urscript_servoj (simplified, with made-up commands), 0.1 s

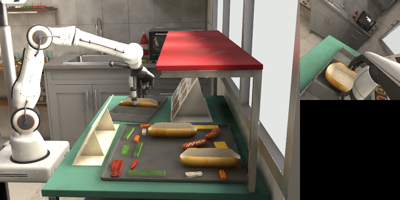R joints -24 9 101 21 63 -90, 515 337 54, 0 0 -100, 19 98 0, 96, tips 22 8 176, 34 126 178, 9 125 178, -14 58 87, -31 56 79. Torso joints 341. Base. Camera 720 -1406 540, -8 96 -27, 100 8 -2
servoj([-0.4203, 0.1544, 1.7543, 0.3599, 1.0984, -1.5709])
rq_move(75)
set_thumb([0.022, 0.008, 0.176])
set_index([0.034, 0.126, 0.178])
set_middle([0.009, 0.125, 0.178])
set_ring([-0.014, 0.058, 0.087])
set_little([-0.031, 0.056, 0.079])
set_torso([0.341])
set_base([0.000, 0.000, 0.0000])

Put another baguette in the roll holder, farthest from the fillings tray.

rq_move(74)
set_index([0.034, 0.125, 0.178])
set_ring([-0.015, 0.058, 0.090])
set_little([-0.031, 0.057, 0.080])
set_base([0.000, 0.000, 0.0004])
